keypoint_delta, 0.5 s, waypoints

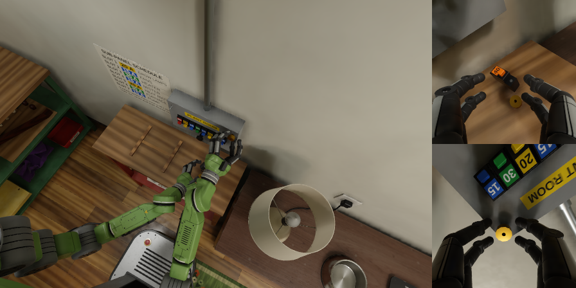R 89 809 362, 45 0 89, -72 -59 36, 38, tips 18 -27 147, 18 27 147, -18 27 146, -18 -27 147. L -20 1041 302, 51 56 65, 55 37 -75, 64, tips 18 40 146, 18 -40 146, -18 -40 146, -18 40 147. Base. Camera 1972, 4 92 39, 100 -4 0

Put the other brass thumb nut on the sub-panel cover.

R500500500503503499497497502t500500500i500500500m500500500r500500500 L505497507517490487475552476t500500500i500500500m500500500r500500500
